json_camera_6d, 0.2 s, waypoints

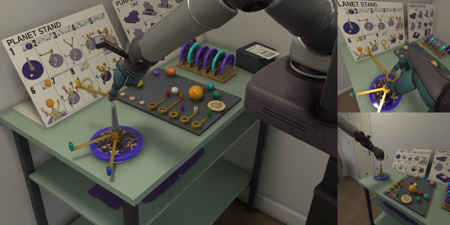R -151 -54 1105, -42 75 51, 2 -56 83, 14, tips 15 26 124, 16 65 126, 7 45 63, -10 43 56, -22 42 51. Base. Camera 764, 0 -83 -56
{"arm": {"position": [-0.151, -0.054, 1.105], "rotation": [-0.905, -0.361, -0.224, 0.018, -0.560, 0.829], "gripper": 0.014, "thumb": [0.015, 0.026, 0.124], "index": [0.016, 0.065, 0.126], "middle": [0.007, 0.045, 0.063], "ring": [-0.010, 0.043, 0.056], "little": [-0.022, 0.042, 0.051]}, "base": [0.000, 0.000, 0.000]}

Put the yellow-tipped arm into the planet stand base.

{"arm": {"position": [-0.153, -0.021, 1.128], "rotation": [-0.905, -0.361, -0.225, 0.018, -0.560, 0.828], "gripper": 0.000, "thumb": [0.019, 0.056, 0.113], "index": [0.020, 0.035, 0.113], "middle": [0.007, 0.045, 0.063], "ring": [-0.011, 0.044, 0.055], "little": [-0.021, 0.041, 0.051]}, "base": [0.000, 0.000, 0.000]}
